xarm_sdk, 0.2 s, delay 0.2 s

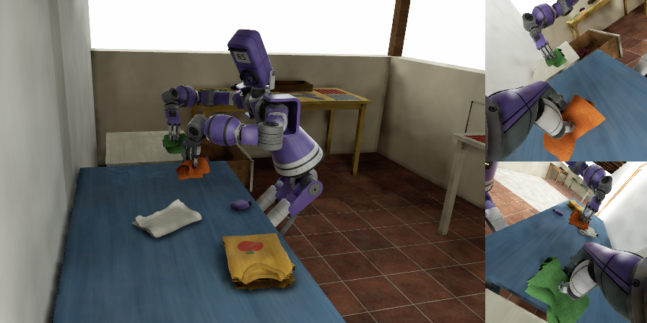R 459 -203 942, 0 0 -100, 0 100 0, 11, tips 17 36 123, 20 62 126, 4 62 125, -13 59 122. L 439 205 943, 0 0 -100, -14 99 0, 14, tips 17 -34 124, 22 -63 126, 5 -62 125, -13 -58 122. Base. Camera 734 1923 1560, -27 -91 -32, -96 27 5
right.set_servo_cartesian([459.3, -203.4, 942.1, -179.9, 0.1, 179.9])
right.set_gripper_position(98)
right.move_thumb(17.0, 36.3, 123.4)
right.move_index(20.4, 62.4, 125.5)
right.move_middle(3.6, 62.4, 125.2)
right.move_ring(-13.0, 59.1, 122.2)
left.set_servo_cartesian([439.0, 205.2, 942.9, -179.8, -0.2, -172.1])
left.set_gripper_position(120)
left.move_thumb(17.5, -34.1, 123.8)
left.move_index(21.7, -63.4, 125.6)
left.move_middle(4.6, -62.1, 125.5)
left.move_ring(-12.8, -57.7, 121.5)
base.move(0.0, 0.0, 0.0)

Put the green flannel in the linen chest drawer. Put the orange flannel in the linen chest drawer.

right.set_servo_cartesian([457.8, -204.8, 942.1, -180.0, -0.1, 179.9])
right.set_gripper_position(0)
right.move_thumb(19.1, 63.5, 111.2)
right.move_index(19.8, 43.9, 118.5)
right.move_middle(4.5, 52.9, 121.5)
right.move_ring(-12.6, 56.1, 121.1)
left.set_servo_cartesian([438.0, 204.8, 942.8, -179.8, -0.3, -172.1])
left.set_gripper_position(5)
left.move_thumb(18.4, -63.0, 111.4)
left.move_index(20.1, -45.0, 118.8)
left.move_middle(4.7, -52.3, 121.2)
left.move_ring(-11.8, -54.7, 120.4)
